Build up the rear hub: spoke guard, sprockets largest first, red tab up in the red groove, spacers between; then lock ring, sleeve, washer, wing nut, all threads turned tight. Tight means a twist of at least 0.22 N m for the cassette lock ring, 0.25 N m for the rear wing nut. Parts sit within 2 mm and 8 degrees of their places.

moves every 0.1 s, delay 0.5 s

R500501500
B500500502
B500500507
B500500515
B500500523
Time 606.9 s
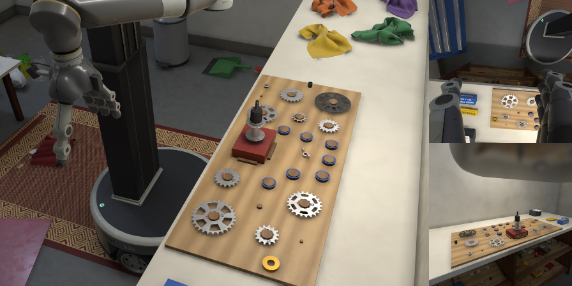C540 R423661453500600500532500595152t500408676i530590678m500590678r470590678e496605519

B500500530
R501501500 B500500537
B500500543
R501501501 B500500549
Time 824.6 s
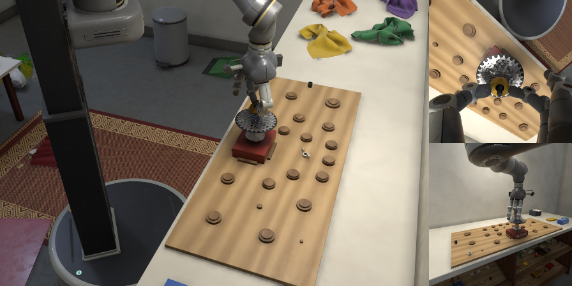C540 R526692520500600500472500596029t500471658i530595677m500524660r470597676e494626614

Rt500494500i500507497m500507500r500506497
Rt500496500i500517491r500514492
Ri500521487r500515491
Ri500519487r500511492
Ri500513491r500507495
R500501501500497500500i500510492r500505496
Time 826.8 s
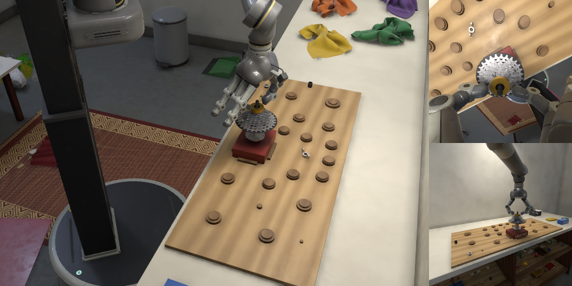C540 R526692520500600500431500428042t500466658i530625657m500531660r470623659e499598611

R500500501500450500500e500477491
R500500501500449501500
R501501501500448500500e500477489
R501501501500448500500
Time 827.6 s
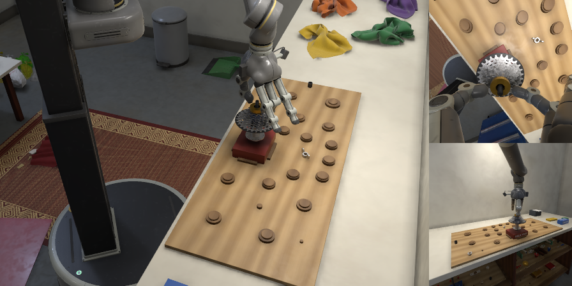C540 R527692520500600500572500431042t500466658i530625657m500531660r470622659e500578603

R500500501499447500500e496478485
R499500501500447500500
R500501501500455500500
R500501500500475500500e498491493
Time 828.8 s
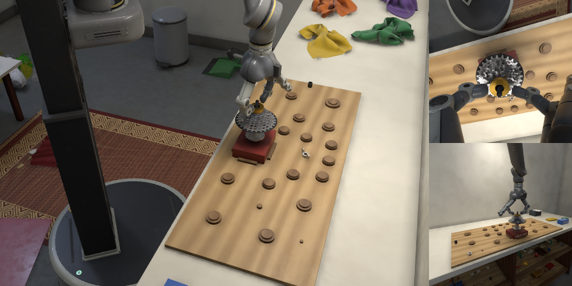C540 R527692520500600500562500578042t500466658i530625657m500531660r470622659e497558588

R501501501t500501498i500496503m500497498r500501499
Rt500503498i500493506m500494497r500498502
Rt500504498i500493506m500493497r500494505
R500501501500507500500t500506498i500492506m500492497r500492506
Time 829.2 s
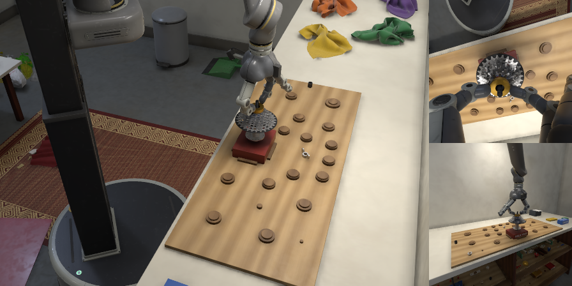C540 R527692520500600500563500578032t500471658i530625657m500526660r470621660e497558588

R500501500500527501500i500492506r500492506
R501501500500545501500i500492506r500494505
R501501500499552500500i500492505m500491497r500494504e503523521
R500501500499553500500i500492505r500496502
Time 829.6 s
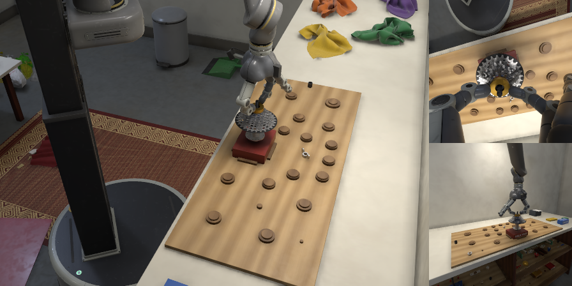C540 R527692520500600500563500578032t500470658i530620661m500525659r470618663e497558588

R500501500500553500500i500492505r500498501e502524518
R500501500500553500500i500492505
R499502500500553500500i500492504
R499502500500553500500e501523513
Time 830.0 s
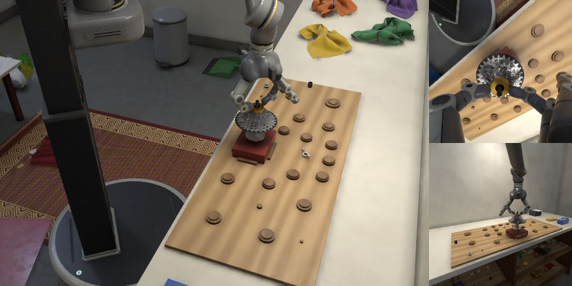C540 R527692520500600500595500530031t500470658i530611668m500525660r470610669e499565594

R499502500500553500500
R499501500500552500500i500496501e500524512
R499502501500552500500
R499502501500552500500
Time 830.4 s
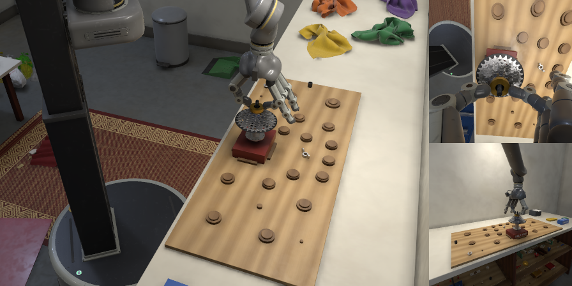C540 R527692520500600500587500450031t500470658i530601674m500525660r470603673e500575601

R499502501500551500500e498524511
R499502501500551500500
R499502501500550500500
R499502501500550500500e498522506
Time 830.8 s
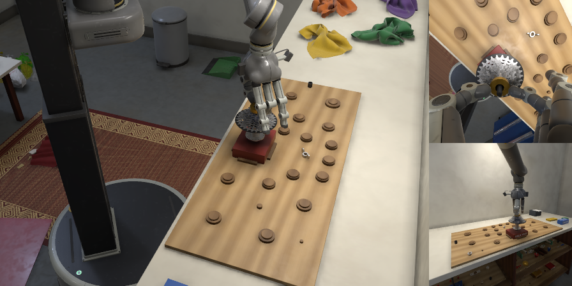C540 R527692519500600500523500403031t500470658i530595676m500525660r470603673e500586607

R499502502500550500500
R499502502500550500500e497524506
R499502502501550500500
R500502502500550500500e497522503
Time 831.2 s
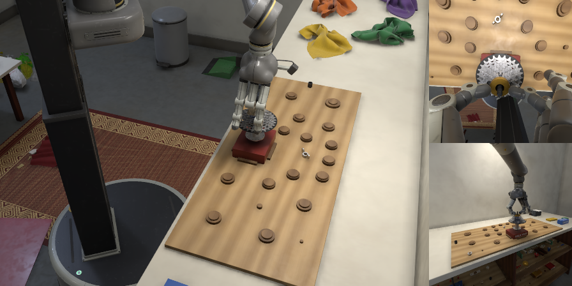C540 R527692519500600500447500415031t500470658i530594676m500525660r470603673e499596610

R500502502500550500500
R500502502500550500500e496522503
R500502502500550500500
R501502502500550500500e495524502
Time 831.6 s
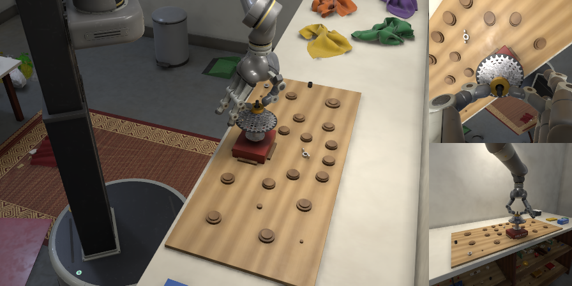C540 R526692520500600500403500477031t500470658i530594676m500525660r470603673e498606613

R501502501500550500500
R501502501500550500500
R501502501500539500500e497517498
R501502501500518500500
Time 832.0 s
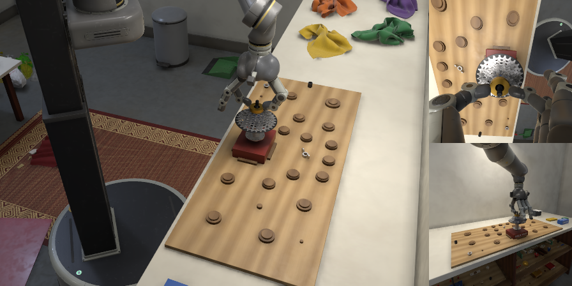C540 R526692520500600500415500552031t500470658i530594676m500525660r470603673e496616614

hold
hold
Rt500505498m500494498r500504498
Rt500502499m500498499r500501499
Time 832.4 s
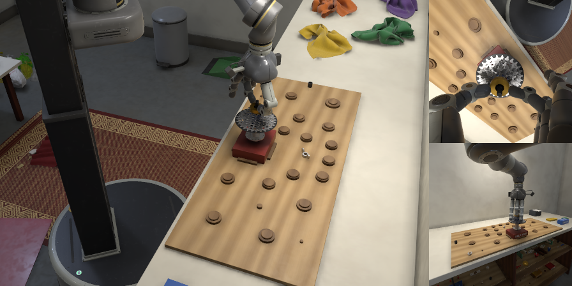C540 R526692520500600500469500595031t500470658i530594676m500525660r470603673e494626614

Rt500499500m500501500r500501500
Rt500497500m500502500r500499501
Rt500496500m500504500
Rt500495500i500506498m500506500r500503498
Rt500497500i500518491r500512492
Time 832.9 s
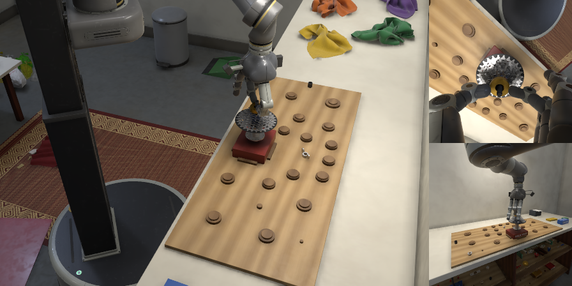C540 R526692520500600500473500596031t500470658i530594676m500525660r470604673e494626614

Rt500499500i500520489r500515489
R500500500500496500500i500516490r500515489
R499500500500478500500i500514489r500509492
R499501500500460500500i500511492r500509492e504482500
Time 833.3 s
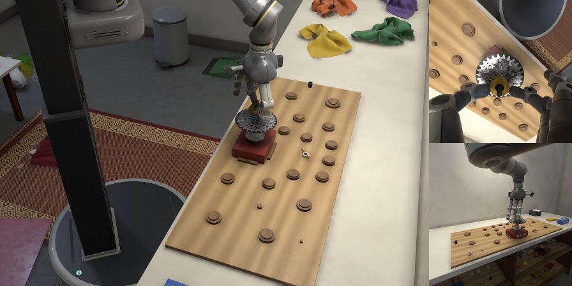C540 R527692520500600500473500596036t500468658i530594676m500527660r470604673e494626614

R499501500500452500500r500505496
R500501500500450500500i500504497r500505496
R500501500500449500500r500505496e504479499
R500501500500449500500i500501499r500503497
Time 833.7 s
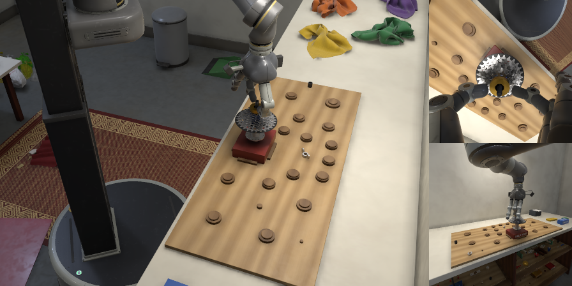C540 R527692520500600500465500594042t500466658i530614665m500531660r470617664e495624614

R500501500500450500500r500502498
R501500500500450500500
R500501500499451500500e502480497
R500501500499451500500
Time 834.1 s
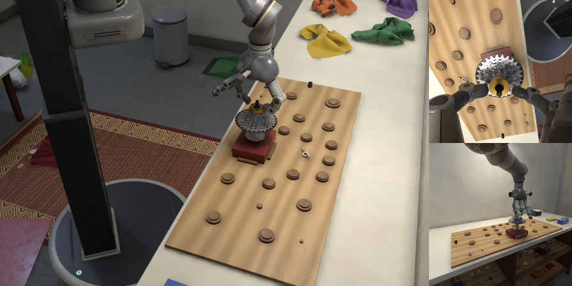C540 R526692520500600500411500546042t500466658i530624657m500531660r470622660e496614614

R500501501500450500500e502480496
R501500500500450500500
R500501499500450500500
R500501500500450500500e501476494
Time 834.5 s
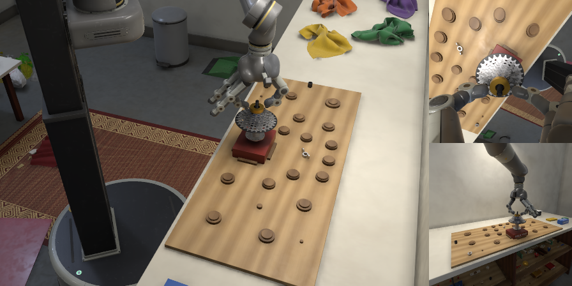C540 R526692520500600501405500469042t500466658i530625657m500531660r470624657e498604612

R501500501500450500500
R501500501500451500500e500479494
R501501501500450500500
R500502501500449500500
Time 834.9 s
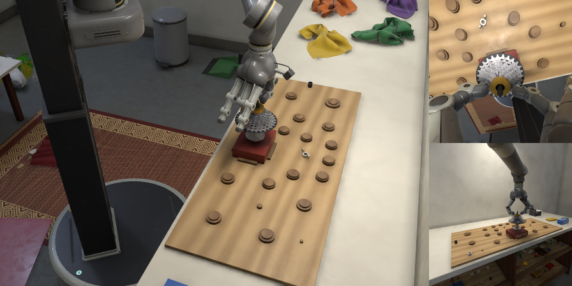C540 R527692520500600500454500411042t500466658i530625657m500531660r470624657e499593609

R500500500500448500500e499476491
R500500500499448500500
R500501502500448500500e498478490
R500501501500448500500
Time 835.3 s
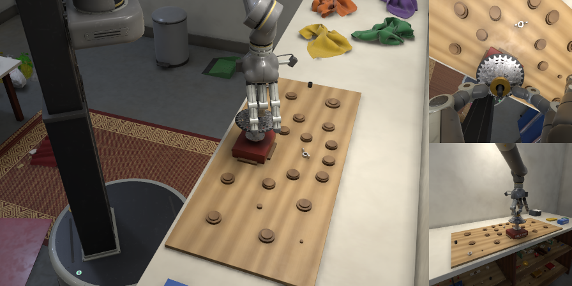C540 R527692520500600501529501404042t500466658i530625657m500531660r470624657e500584606

R500501500500448500500
R500501501500448500500e498479485
R500501502499447500500
R500501501499447500500
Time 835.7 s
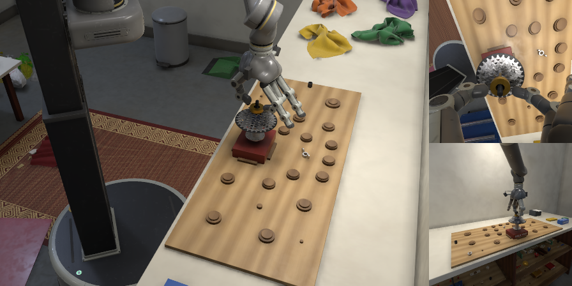C540 R527692520500600500590500456042t500466658i530625657m500531660r470624657e499573600

R500500501500455500500e497480483
R500500500500475500500
hold
hold
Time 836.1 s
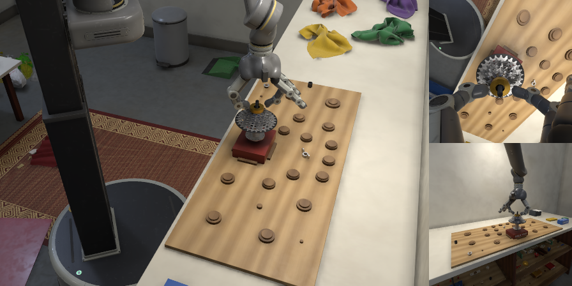C540 R527692520500600500594500535042t500466658i530625657m500531660r470624657e498563593

hold
Rt500506500m500495500
hold
Rt500506500m500495500
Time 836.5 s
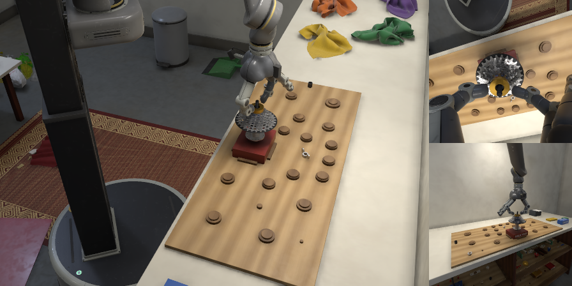C540 R527692520500600500562500578042t500466658i530625657m500531660r470624657e498558588

Rt500499500m500495500
Rt500500499i500499501m500499500
Rt500502498i500495504m500497498r500496503
Rt500504498i500493506m500494497r500493506
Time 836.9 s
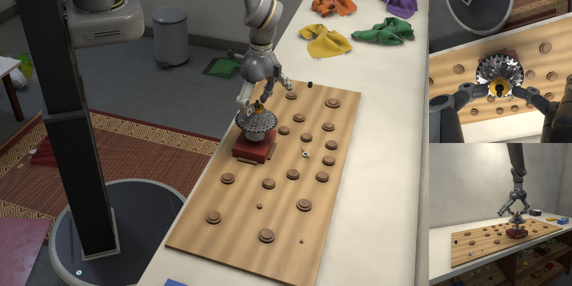C540 R527692520500600500563500578038t500468658i530625657m500529660r470624657e498558589

Rt500505498i500493506r500493506
R500501500500507500500t500506498i500492506m500492497r500492506
R500501500500527500500i500492506r500492506
R500501500500545501500i500492506r500492506e503520518
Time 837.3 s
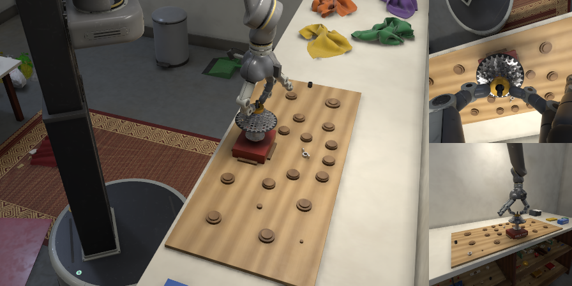C540 R527692520500600500563500578033t500469658i530624657m500525660r470624657e498558589

R500502500500552501500t500506498i500492505m500491497r500492505
R500502500500553500500i500492505r500492505e502523518
R500502500500553500500i500492505r500492505
R500502500500553500500i500492505r500492505e501522517
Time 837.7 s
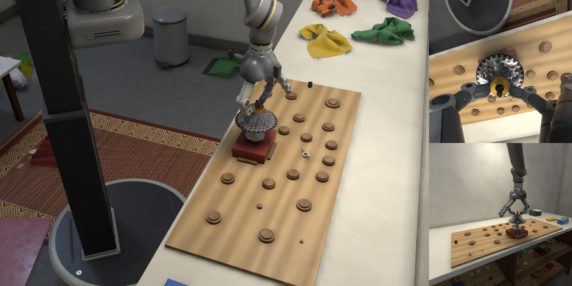C540 R527692520500600500571500571032t500470658i530616664m500525660r470615664e498560590

R500502500499553500500
R499502500500552500500e501525514
R499502500500552500500
R499502500500552500500
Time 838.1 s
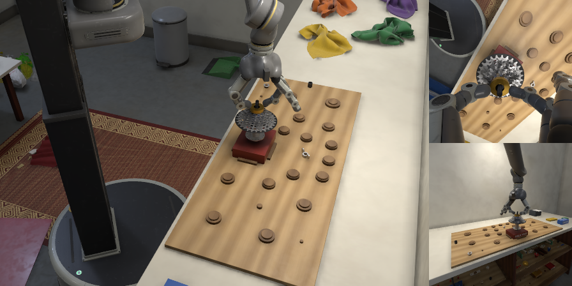C540 R527692520500600500600500499032t500470658i530606671m500526660r470606671e499570598

R499502500500551500500e499523512
R499502500500551500500
R499502501500550500500
R499502501500550500500e498523509
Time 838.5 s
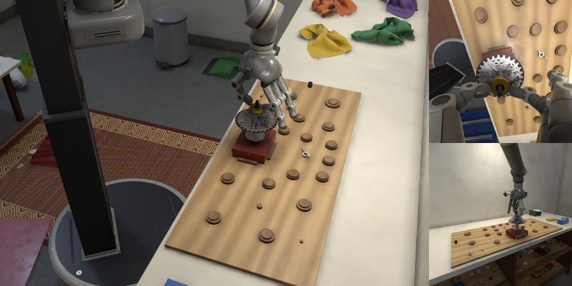C540 R527692520500600501567500426032t500470658i530600675m500526660r470599675e500581604

R499502501500550500500
R499502501500550500500
R499502501500550500500e497523507
R499502501500550500500
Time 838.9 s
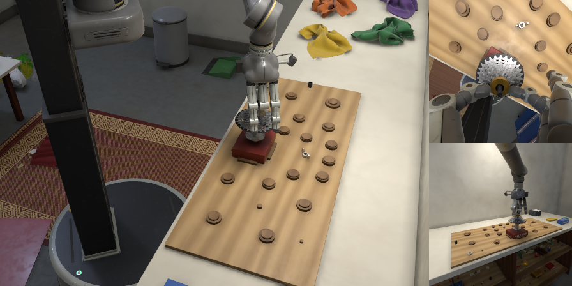C540 R527692520500600500494500400032t500470658i530599675m500526660r470599675e499591609

R499502502500550500500e497522504
R499502502500550500500
R500502502500550500500e496524503
R500502502500550500500
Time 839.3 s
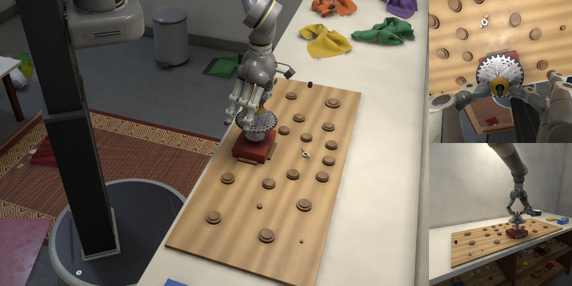C540 R526692520501600500426500433032t500470659i530599675m500526660r470599675e498601612

R500502502500550500500
R500502501500550500500e497522499
R501502501500550500500
R501502501500550500500e496523499
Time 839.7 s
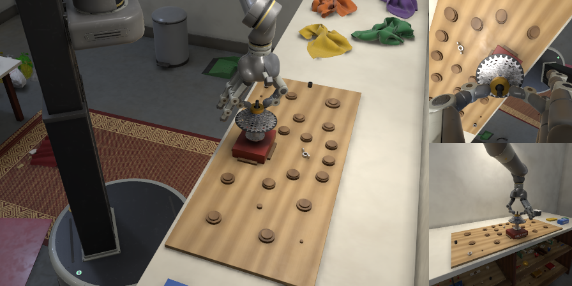C540 R526692520500600500400500505032t500470659i530599675m500525660r470599675e497612614

R501502501500540500500
R500502501500520500500
hold
hold
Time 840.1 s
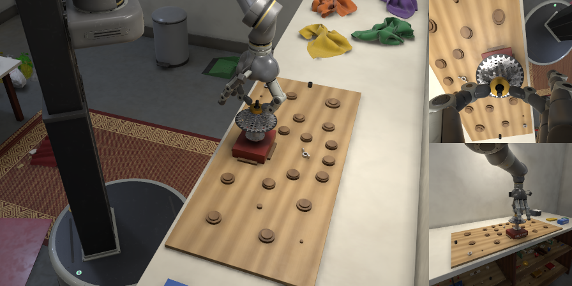C540 R526692520500600499432500573032t500470659i530599675m500525660r470599675e495621614

Rt500505498m500493497r500500499
Rt500502499m500497499r500500499
Rt500499500m500501500r500501500
Rt500498500m500502500r500501500
